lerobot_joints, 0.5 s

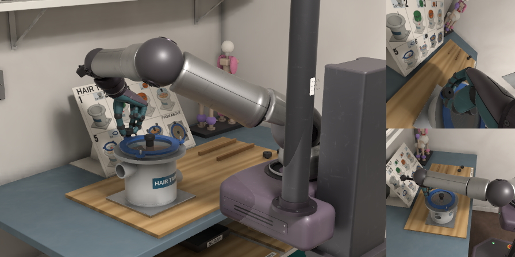R joints -62 63 -74 81 24 69 79, 577 95 198, 1 1 -100, 16 -99 -1, 21, tips 14 28 124, 24 64 125, 6 64 125, -10 43 56, -22 42 50. Torso joints 729. Base. Camera -712 1014 685, 71 -64 -29, -67 -74 0
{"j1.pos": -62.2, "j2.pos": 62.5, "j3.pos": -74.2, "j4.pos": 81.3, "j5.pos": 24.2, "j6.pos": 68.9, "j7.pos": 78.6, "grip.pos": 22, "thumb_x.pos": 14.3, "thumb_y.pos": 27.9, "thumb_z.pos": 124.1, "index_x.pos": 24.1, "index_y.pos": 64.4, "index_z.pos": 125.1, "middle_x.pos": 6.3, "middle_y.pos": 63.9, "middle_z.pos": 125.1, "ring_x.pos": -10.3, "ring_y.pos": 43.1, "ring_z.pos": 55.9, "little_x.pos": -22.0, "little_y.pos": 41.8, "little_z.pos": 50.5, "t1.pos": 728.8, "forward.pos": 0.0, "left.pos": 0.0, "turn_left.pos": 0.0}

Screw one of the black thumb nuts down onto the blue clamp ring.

{"j1.pos": -42.5, "j2.pos": 71.9, "j3.pos": -73.9, "j4.pos": 52.8, "j5.pos": 37.3, "j6.pos": 112.7, "j7.pos": 126.6, "grip.pos": 7, "thumb_x.pos": 19.3, "thumb_y.pos": 42.8, "thumb_z.pos": 120.1, "index_x.pos": 22.6, "index_y.pos": 55.3, "index_z.pos": 122.5, "middle_x.pos": 6.2, "middle_y.pos": 58.6, "middle_z.pos": 123.3, "ring_x.pos": -10.6, "ring_y.pos": 42.6, "ring_z.pos": 55.8, "little_x.pos": -21.4, "little_y.pos": 41.4, "little_z.pos": 50.7, "t1.pos": 729.1, "forward.pos": 0.1, "left.pos": 0.0, "turn_left.pos": 0.0}
